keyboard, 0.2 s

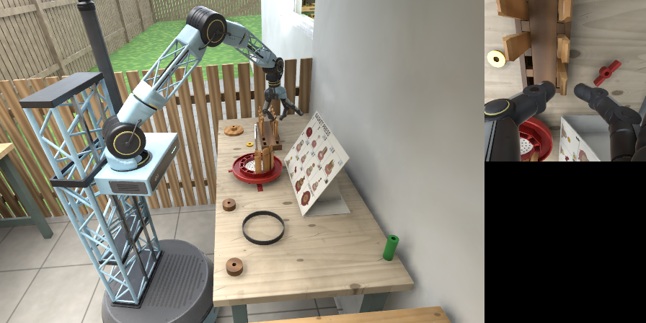R 148 667 1455, 8 100 1, 100 -8 6, 24, tips 0 -25 176, 30 122 160, 0 22 178, -30 125 157. Base. Camera 829, -3 54 84, 100 6 0

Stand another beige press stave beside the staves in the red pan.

> f12 x8 thumb 0 4 0 middle 0 -4 0
